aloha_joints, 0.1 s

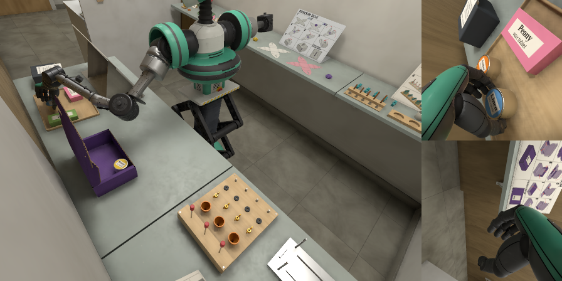R joints 16 90 -30 134 94 -21 -96, 437 -188 908, 80 12 -59, -25 95 -16, 44, tips 15 17 124, 21 76 125, 4 76 126, -13 77 121, -28 79 109. L joints -22 51 46 95 56 -60 -30, 375 662 859, -1 34 -94, -100 0 1, 53, tips 15 -13 124, 21 -81 126, 4 -81 125, -13 -80 121, -27 -89 109. Torso joints 238. Base. Camera -715 704 1574, 45 -51 -73, -66 -74 11
[-0.392, 0.891, 0.811, 1.665, 0.984, -1.052, -0.516, 0.56, 0.015, -0.013, 0.124, 0.021, -0.081, 0.126, 0.004, -0.081, 0.125, -0.013, -0.080, 0.121, -0.027, -0.089, 0.109, 0.286, 1.563, -0.522, 2.334, 1.635, -0.364, -1.681, 0.46, 0.015, 0.017, 0.124, 0.021, 0.076, 0.125, 0.004, 0.076, 0.126, -0.013, 0.077, 0.121, -0.028, 0.079, 0.109, 0.238, 0.000, 0.000, 0.000]

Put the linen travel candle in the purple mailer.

[-0.392, 0.883, 0.801, 1.659, 0.981, -1.037, -0.522, 0.41, 0.015, -0.016, 0.124, 0.021, -0.076, 0.126, 0.004, -0.073, 0.126, -0.013, -0.073, 0.121, -0.027, -0.075, 0.109, 0.286, 1.560, -0.523, 2.333, 1.632, -0.366, -1.679, 0.46, 0.015, 0.016, 0.124, 0.021, 0.075, 0.125, 0.004, 0.076, 0.125, -0.013, 0.077, 0.122, -0.028, 0.079, 0.109, 0.238, 0.000, 0.000, 0.000]
